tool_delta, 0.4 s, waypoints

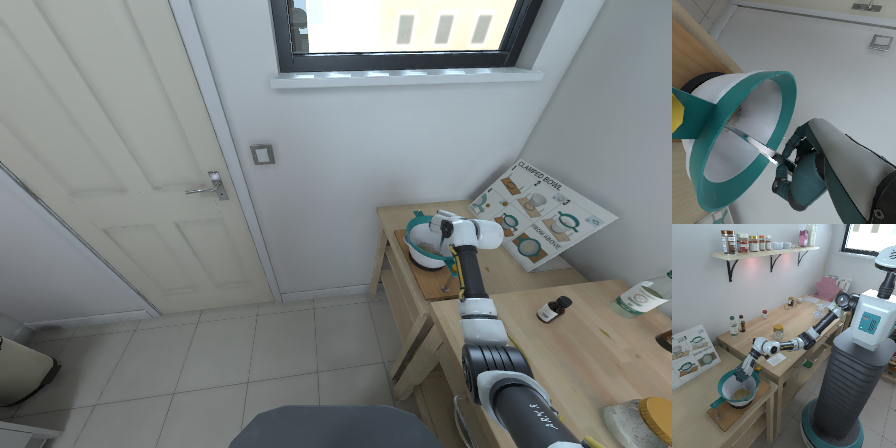R 389 533 594, 53 48 70, -84 21 49, 4, tips 18 32 107, 18 58 108, 7 44 65, -10 42 57, -22 41 52. Base. Head 0 41. Camera 719, 0 66 75, 100 0 0

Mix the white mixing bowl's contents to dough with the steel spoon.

R495557482499501502496t500503498i501495497m500500500r500499500l500500500 B500500500
